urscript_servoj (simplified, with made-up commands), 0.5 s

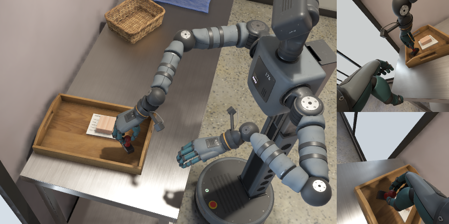R joints 91 12 -100 66 61 -62 65, 606 -13 108, 2 -1 -100, 100 0 2, 20, tips 15 28 124, 21 62 126, 4 65 125, -12 57 122, -27 59 109. L joints 84 70 -91 144 30 -69 76, 420 154 159, 31 -4 -95, -94 16 -31, 80, tips 15 0 124, 21 -94 126, 4 -94 125, -13 -94 122, -28 -95 107. Torso joints 797. Camera 750 701 1252, -23 -55 -80, -95 31 5
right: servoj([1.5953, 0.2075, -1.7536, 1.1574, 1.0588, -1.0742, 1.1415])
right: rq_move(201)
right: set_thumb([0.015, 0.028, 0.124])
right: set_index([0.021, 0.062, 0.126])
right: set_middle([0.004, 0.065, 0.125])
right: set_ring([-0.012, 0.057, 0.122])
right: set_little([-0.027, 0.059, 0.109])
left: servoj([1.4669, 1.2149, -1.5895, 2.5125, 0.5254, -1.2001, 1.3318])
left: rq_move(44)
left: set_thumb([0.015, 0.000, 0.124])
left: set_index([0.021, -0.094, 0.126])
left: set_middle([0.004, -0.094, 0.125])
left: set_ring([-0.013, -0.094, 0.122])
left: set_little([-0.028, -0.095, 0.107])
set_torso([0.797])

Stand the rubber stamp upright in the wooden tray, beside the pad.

right: servoj([1.5268, 0.1718, -1.7701, 1.1092, 0.9999, -1.0260, 1.1732])
right: rq_move(240)
right: set_thumb([0.016, 0.042, 0.120])
right: set_index([0.020, 0.054, 0.123])
right: set_middle([0.004, 0.059, 0.123])
right: set_little([-0.027, 0.060, 0.109])
left: rq_move(43)
left: set_ring([-0.013, -0.095, 0.122])
